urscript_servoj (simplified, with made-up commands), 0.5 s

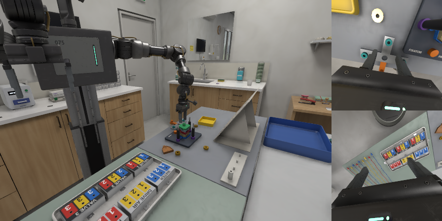R joints 139 12 -134 117 -43 31 -172, 459 -140 387, 0 0 -100, 0 100 0, 110. L joints 77 84 -122 108 -47 -14 -54, 283 552 47, 0 0 -100, 29 -96 0, 52. Torso joints 884. Camera 1003 -117 465, -76 55 -33, 60 80 -3
right: servoj([2.4302, 0.2137, -2.3362, 2.0366, -0.7436, 0.5356, -2.9943])
right: rq_move(0)
left: servoj([1.3481, 1.4606, -2.1329, 1.8857, -0.8195, -0.2430, -0.9452])
left: rq_move(135)
set_torso([0.884])

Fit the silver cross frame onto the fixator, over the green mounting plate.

left: servoj([1.2617, 1.3978, -2.1591, 1.8094, -0.7012, -0.2365, -0.9646])
